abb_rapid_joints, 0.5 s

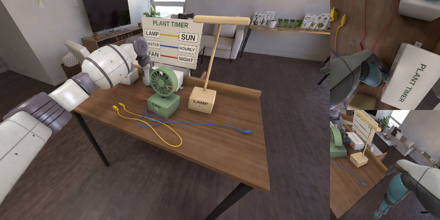R joints 129 88 -57 131 89 -90 42, 536 -396 314, 0 0 -100, 100 0 0, 119, tips 21 -14 152, 30 130 154, 6 130 155. L joints 106 27 -57 71 78 -87 161, 955 69 61, 42 -75 -51, 35 -39 85, 0, tips 24 -63 147, 31 -91 159, 9 -54 93. Torso joints 295. Base. Camera 258 6 452, 75 5 -66, 7 -100 0
T_ROB_R: MoveAbsJ [129.2,88.0,-57.3,130.7,88.9,-90.4,42.4], vmax, fine, tool0;
T_ROB_R: g_MoveTo 119.0;
T_ROB_R: Set_thumb [21.3,-13.6,151.9];
T_ROB_R: Set_index [29.9,129.6,153.6];
T_ROB_R: Set_middle [5.8,130.3,154.5];
T_ROB_L: MoveAbsJ [106.1,27.0,-57.4,70.9,78.5,-86.9,160.7], vmax, fine, tool0;
T_ROB_L: g_MoveTo 0.0;
T_ROB_L: Set_thumb [23.7,-62.7,147.2];
T_ROB_L: Set_index [31.3,-91.3,159.0];
T_ROB_L: Set_middle [8.6,-54.3,92.8];
Set_torso [294.9];
Set_base [0.0,0.0,0.0];

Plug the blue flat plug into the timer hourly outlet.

T_ROB_R: Set_thumb [21.2,-13.5,151.9];
T_ROB_R: Set_index [30.0,129.5,153.6];
T_ROB_L: MoveAbsJ [104.5,27.5,-54.8,70.4,81.8,-86.2,159.5], vmax, fine, tool0;
T_ROB_L: Set_thumb [23.4,-61.8,147.6];
T_ROB_L: Set_index [31.1,-90.1,158.8];
T_ROB_L: Set_middle [8.6,-54.3,93.3];
Set_base [0.1,-0.1,0.0];
